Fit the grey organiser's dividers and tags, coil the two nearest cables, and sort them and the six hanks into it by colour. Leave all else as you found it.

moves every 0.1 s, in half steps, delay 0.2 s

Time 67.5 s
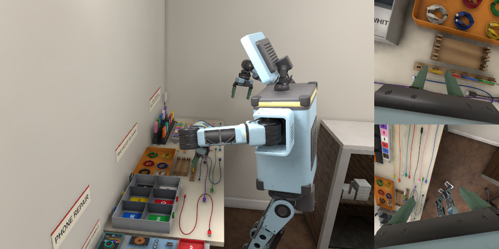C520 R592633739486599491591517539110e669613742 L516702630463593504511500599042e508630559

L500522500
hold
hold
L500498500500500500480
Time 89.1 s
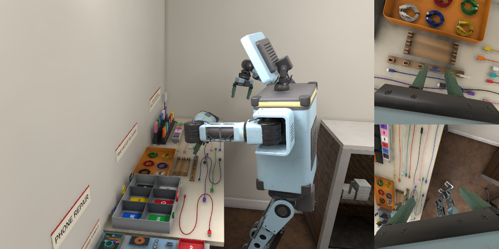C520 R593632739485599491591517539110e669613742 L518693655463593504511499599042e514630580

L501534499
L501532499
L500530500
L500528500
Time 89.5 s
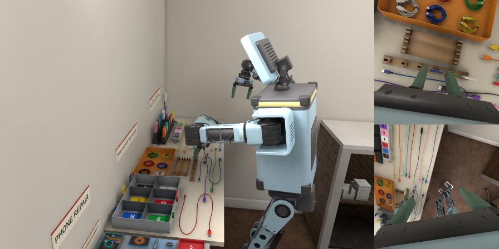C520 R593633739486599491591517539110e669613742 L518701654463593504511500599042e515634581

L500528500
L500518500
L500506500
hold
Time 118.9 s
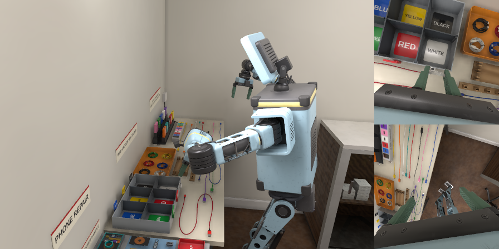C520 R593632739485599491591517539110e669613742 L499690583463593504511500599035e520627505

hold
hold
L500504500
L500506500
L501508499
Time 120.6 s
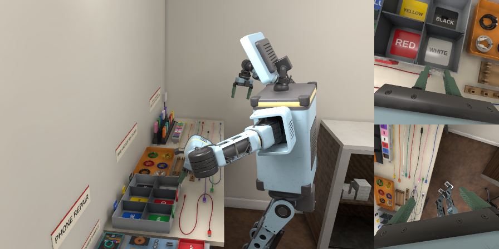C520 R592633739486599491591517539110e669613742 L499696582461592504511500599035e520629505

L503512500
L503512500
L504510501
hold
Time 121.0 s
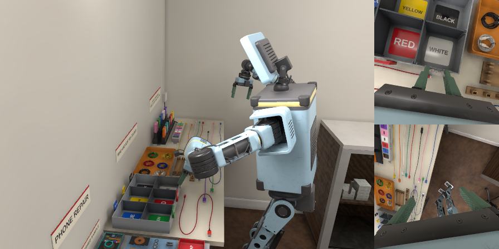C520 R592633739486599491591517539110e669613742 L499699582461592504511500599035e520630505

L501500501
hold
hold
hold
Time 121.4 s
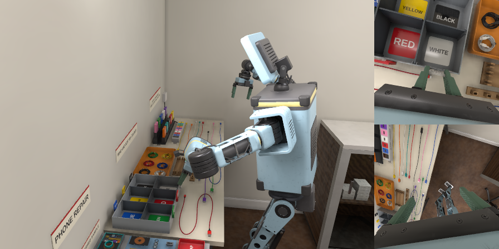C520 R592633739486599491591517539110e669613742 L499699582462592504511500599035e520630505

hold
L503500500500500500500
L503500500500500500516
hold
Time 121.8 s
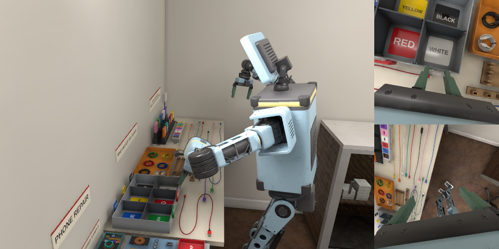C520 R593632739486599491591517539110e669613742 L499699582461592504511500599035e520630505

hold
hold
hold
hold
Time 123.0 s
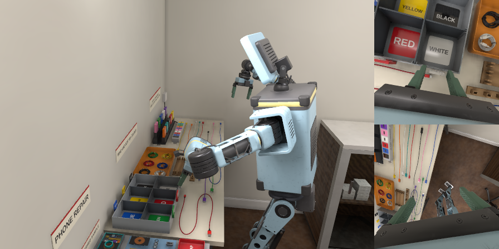C520 R593632739485599491591517539110e669613742 L499699582462592504511500599051e520630505

hold
L506466500
R498504493500502500491 L513434498501498499497
R487518467501512499500 L513434485508486494500
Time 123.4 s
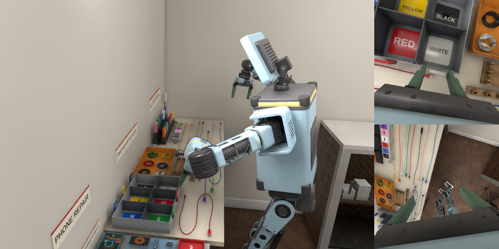C520 R592633739486599491591517539110e669613742 L500696582462592504511500599051e520629505

R476536438503522497490 L510454474512474489497
R467546417504526496500 L505472467513468485500
R466548413503528494490 L504482466515464484500
R466550413501528496500 L504486466512462484500
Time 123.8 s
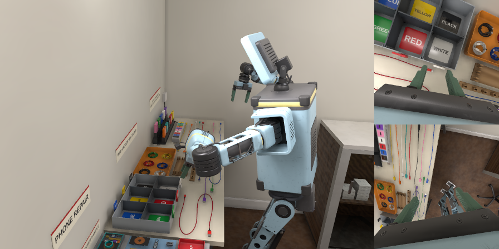C520 R588639727487599495595514526091e665614743 L502685578467594506494492600047e524624498

R466550413501530496491 L504486466512462484495
R464548411500530494500 L504488466511462485500
R464548411500530494490e409518502 L504488466509462484500
R466550413500530494500 L504488466506462484500
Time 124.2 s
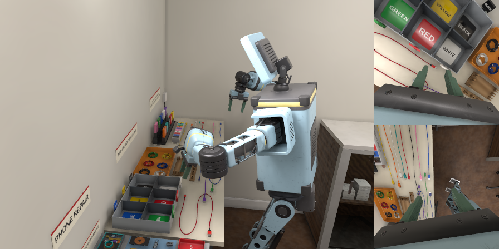C520 R581650709490599499599510505072e650619745 L503682570477597506465486593042e530622491

R467550411500530494490 L502486464505462486496
R467550411500530494500 L505486464503462484500
R467550411500530494490 L505486464502462483500
R467550411497530494500 L504486466501460484500
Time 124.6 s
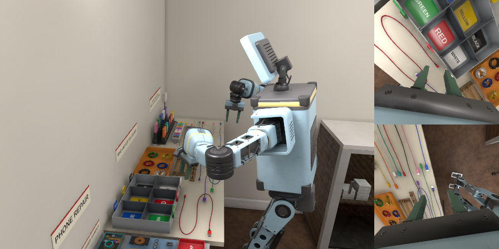C520 R573660690494600501598506484052e628624743 L504679563487599505439488578038e534620487

R467550411497530494491e406528458 L504486466499460486495
R466550413498530496500e410510454 L505486464498460487500
R467546417498528496500e420508452 L504488466497464489500
R479528449e453508468 L503492479497478492500
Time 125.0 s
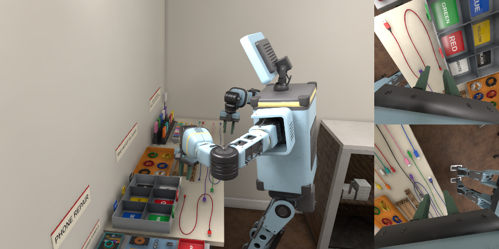C520 R566671671499600501593501462033e607630734 L504676555497600502418496557033e538618484

R493512483499506499500
R501500501
hold
hold
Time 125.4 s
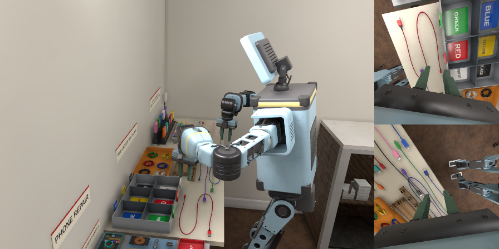C520 R563675664500600500589500455033e601631730 L505675552500600500412500548033e539617483

hold
L499502499
hold
hold
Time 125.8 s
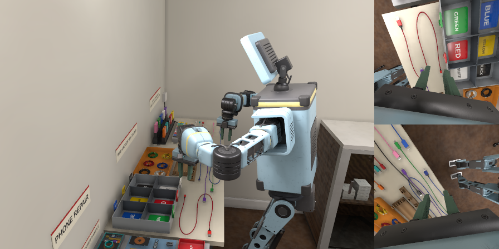C520 R563675664500600500589500455033e601631730 L505675552500600500413500549033e539617483

hold
hold
hold
B500498501
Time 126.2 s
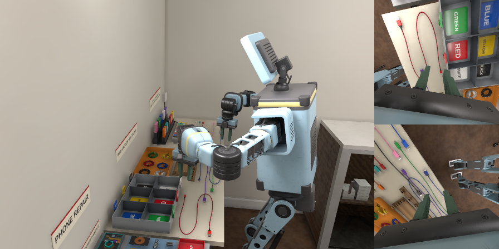C520 R563675664500600500589500455033e601631730 L505675552500600500413500549033e539617483

B501495504
B502490507
B502486510
B503482512
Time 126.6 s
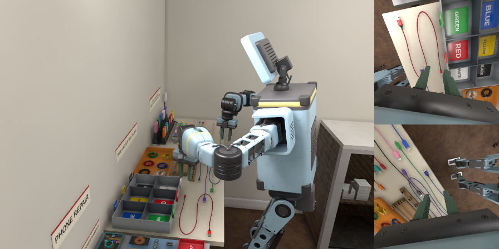C520 R563675665500600500590500456033e600631732 L506675553500600501412500548033e540617484

B504478515
B504475517
B505472520
B506469522
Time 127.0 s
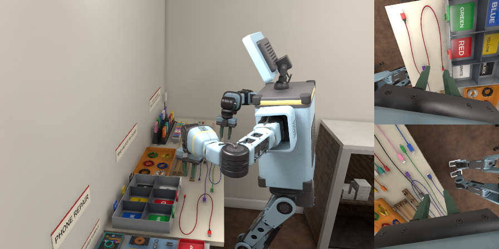C520 R563675672500600500592500460033e597631740 L511675557500600501410500544033e548617490

B506467523
B506465524
B506463525
B507462526
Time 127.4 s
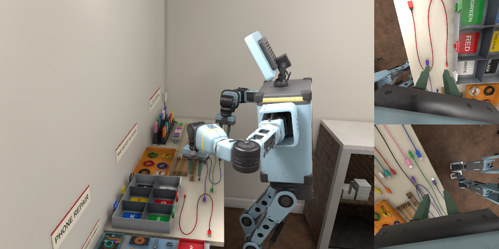C520 R563675682500600500594500466033e592631752 L518675563500600500407500538033e560617499

B507462527
B507462527
B507463526
B507463526
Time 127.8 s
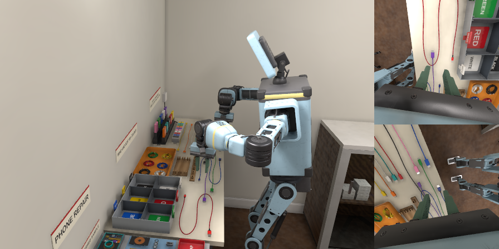C520 R561675693500600500597500474033e585631765 L526675571500600500405500530033e573617510

B506464525
B506466524
B506469522
B505471520
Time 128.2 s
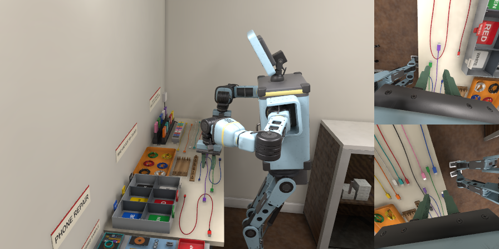C520 R559675704500600500598500481033e577631777 L533675580500600500403500523033e585617522

B504474518
B504477516
B503481513
B502485510
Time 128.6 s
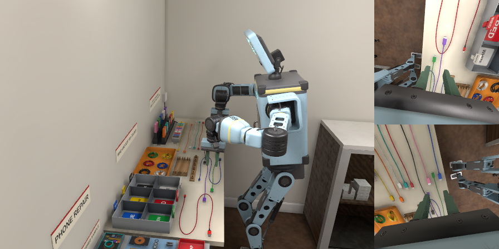C520 R557675711500600500599500487033e571631785 L538675586500600500402500517033e593617532

B502489508
R500500497 B502493505
hold
hold
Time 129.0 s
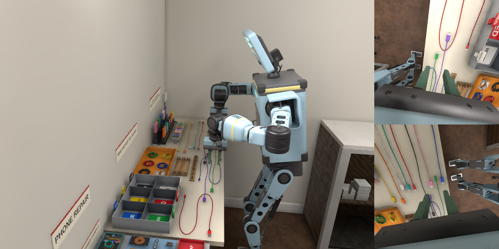C520 R556675714500600500599500489033e568631789 L540675589500600500401500515033e596617536

hold
hold
hold
hold
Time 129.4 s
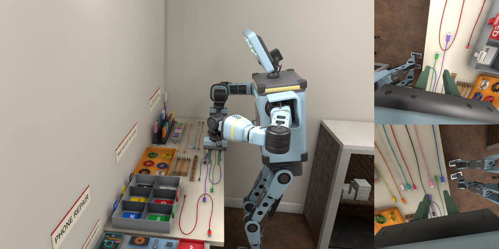C520 R555675714500600500599500489033e568631789 L540675589500600500401500515033e596617536

R500532503 L500532503
R502564504 L499564504
R503580506 L497580506
R502576507 L497576506
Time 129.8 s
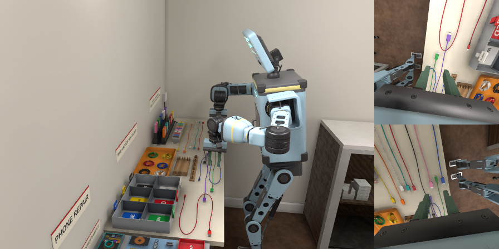C520 R556682715500600500599500489033e569635790 L540682589500600500401500515033e595619536

R503578506 L499576507
R502572504 L500570506
R500544503 L500544503
R501516501 L500516500
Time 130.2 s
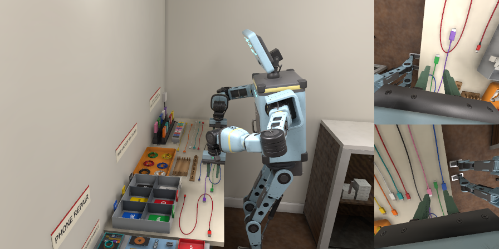C520 R556698716500600500599500489033e573643790 L540698591500600501401500515033e592623538

hold
hold
hold
hold
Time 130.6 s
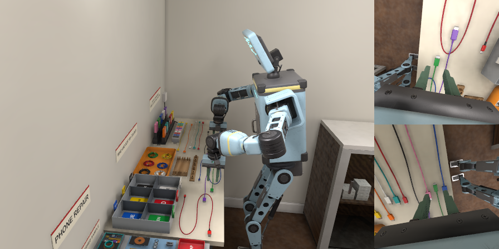C520 R556700716500600500599500489033e573644791 L540700591500600501401500515033e592624538

L499498501
hold
L499498501
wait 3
R496528504500502500491 L501528496499500501494
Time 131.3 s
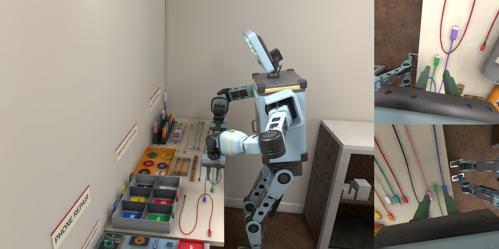C520 R556700716500600500599500489033e573644791 L540700591500600501401500515033e591624538

R493554507500504500487 L503556494499500501491
R496562507500504500500 L503564494
R497550506 L500552497
R499542504 L500544497
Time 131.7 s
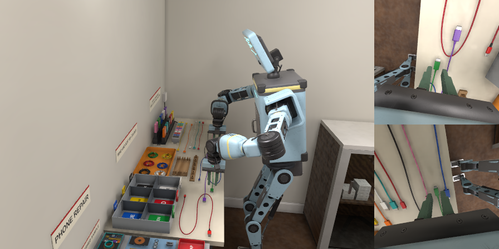C520 R555709717500600500599500487020e575648791 L540709590500600500401500515024e590626539

R499534501 L501536499
R500520500 L500520500
hold
hold
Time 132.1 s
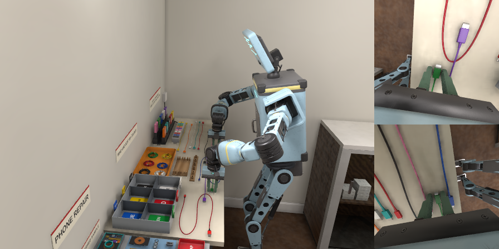C520 R555715718500600500599500487020e577650790 L540715590499600500401499515024e589629540

R500512500500500500480 L500508500499500499476
hold
hold
hold
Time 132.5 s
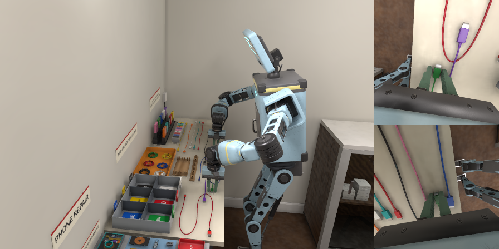C520 R555715717500600500599500487011e577650790 L540715590500600499401500515024e589629540

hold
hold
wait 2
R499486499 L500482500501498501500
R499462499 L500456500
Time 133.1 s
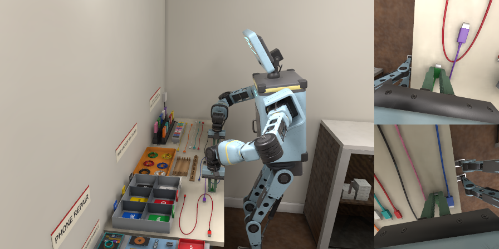C520 R555715717500600500599500487011e576650790 L540715590500600499401500515015e589629540

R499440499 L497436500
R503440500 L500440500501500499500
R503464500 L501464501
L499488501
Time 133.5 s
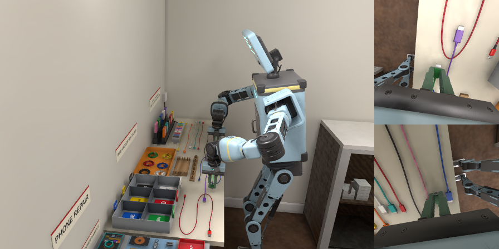C520 R555706717500600500599500487011e575646791 L540706590499600500401499514015e592625538

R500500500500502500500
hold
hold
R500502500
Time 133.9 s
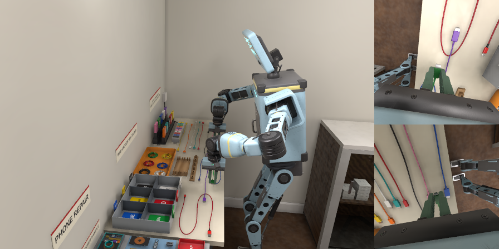C520 R555703717500600500599500486011e575645792 L540703590500600501401500514015e592625538

hold
hold
R500504500 L503502500
hold
L501502499
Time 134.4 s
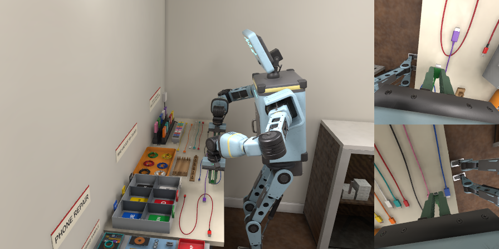C520 R555703717500600500599500486011e575645791 L540703590500600501401500514015e592625538

hold
hold
hold
R505500545e525482538 L504500547e471506511
R509498592 L511500593499500501500
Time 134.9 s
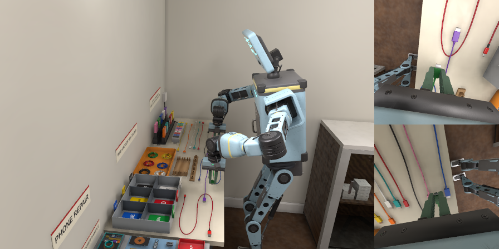C520 R555703717500600500599500486011e575646791 L540703590500600501401500514015e592625538

R510498614500498500500 L512496616
R513498614 L515498615
R514498610 L514500610
R513498608 L513500608
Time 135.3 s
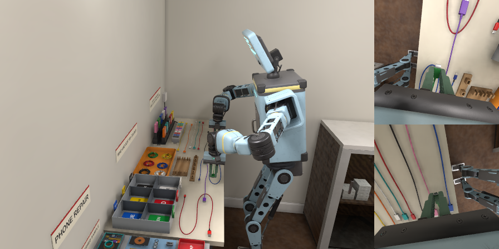C520 R558703739499600500599501487011e590639808 L543703612499600500401499514015e578630545

R511500610 L511498610e423530571
R512500613 L513498611
R512498613 L513498611
R511498610501500499500 L514500610501498499500
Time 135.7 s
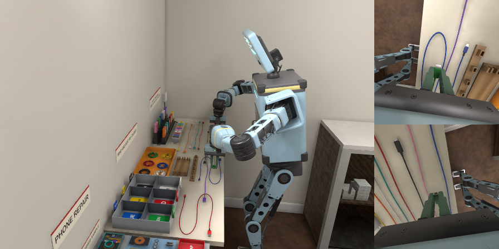C520 R560702762499600500599501487011e609631819 L546702635499600500401499514015e562638560

R513498608 L514500610
R513498611 L513500611
R513498611500498500500 L513498611
R513498611 L514498610
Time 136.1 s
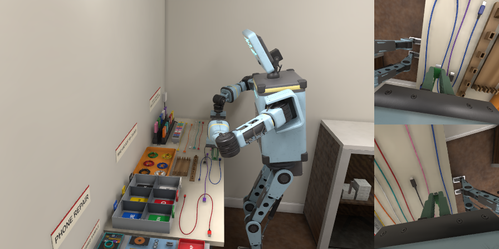C520 R563702786500600500599500487011e625624824 L549702659500600500401500513015e550645582

R511498610 L514498610
R513500608 L513500608
R512508600503500500500 L512508600
R509518586 L510520584
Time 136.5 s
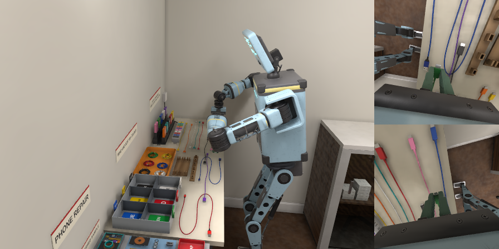C520 R566702809500600499599500488011e636618825 L552702682500600500401500513015e544648606

R505532551 L505534551
R504542520 L501542520
R501546501 L500546503
R500544500500498500510 L500544497500500500510
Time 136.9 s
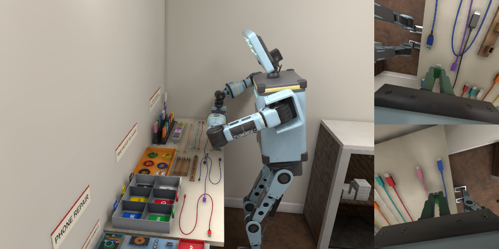C520 R567708821500600500599500488011e636619825 L553708695500600500401500513015e545652618

R500528500500498500509 L500528500500500500509
R500510500500500500500 L500510500
hold
hold
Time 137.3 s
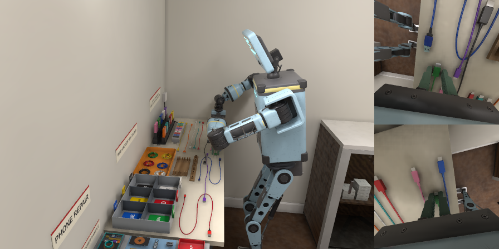C520 R567714821500600500599500488011e634621824 L553715695500600500401500513024e547654618

hold
hold
hold
hold
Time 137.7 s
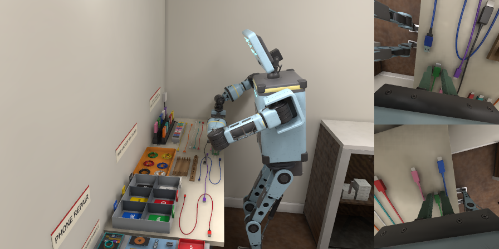C520 R567714821500600500599500488020e634621824 L553715694500600500401500513024e547654618

hold
hold
hold
R500498500
L500498500
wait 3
R500462500 L500462500
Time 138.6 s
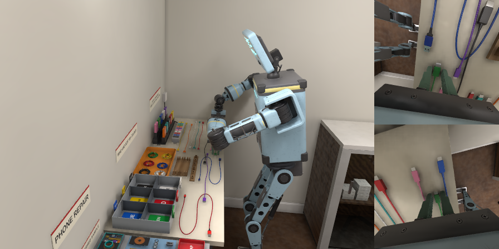C520 R567714821500600500599500488020e634621824 L553714694500600500401500513024e547654618

R501426496 L501426496501500501500
R496418475500502500500 L496420475
R492438447499502499503 L492440447
R483466417 L484464419
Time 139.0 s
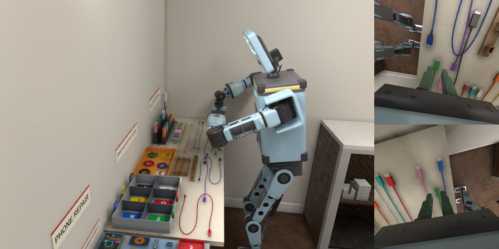C520 R567702819500600500599500488020e638617825 L553703692499600501401499513024e544649615

R479490398 L481490399499500499503
R476502387500502500500 L477502391
R476502387e442522496 L479502389
R477502388 L479502389
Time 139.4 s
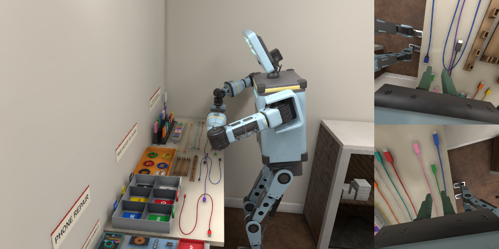C520 R563698799500600500599500487023e632620824 L549698672500600501401500513027e545645595

R474500388499502501503 L479502389
R479504386 L480504391
R477502388 L480502391
R477502388e409530469 L480502391500498500503
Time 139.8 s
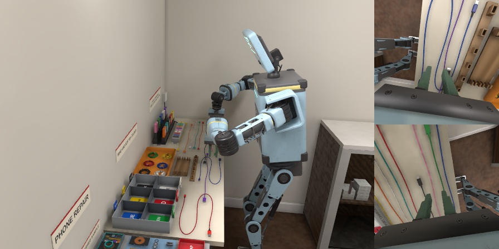C520 R558698775500600500599500486026e616626822 L544699649500600501401500513027e554641572

R477502388e404528460 L479502389e562464416
R476502389499502499500 L479502389
R477500388499502499503 L477500391
R477502388 L480504391
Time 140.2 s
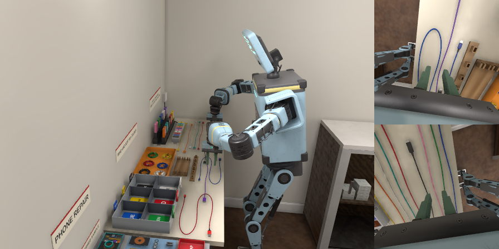C520 R553698751500600500599500485026e596633813 L540699625499600501401499512030e568634554

R477502388499502501503 L479502389
R476502389 L480500391
R477502388e425518413 L480502391499500499503
R479502389500500500500 L480502391
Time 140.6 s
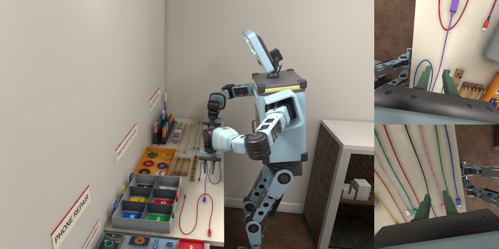C520 R548699727500600500599500484030e578640798 L535699601500600501401499512030e582628542

R479502389500500500503 L479502389
R479502389500502500500 L479502389
R479500398 L481502399
R485500436 L490502437
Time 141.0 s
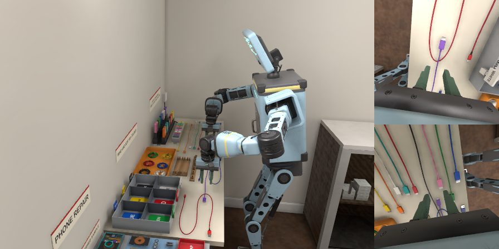C520 R543699703501600500599500483033e564643777 L530700578500600500401500512033e592623538

R495500479 L496500478
R499500501
hold
hold
